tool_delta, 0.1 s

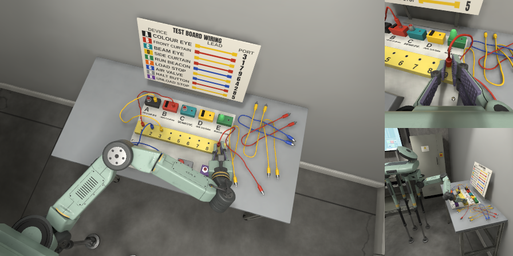R 97 1094 312, 3 52 85, 100 -2 -1, 13. Base. Camera 2020, -1 94 34, 100 1 0

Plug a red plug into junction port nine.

R503500498500499500495
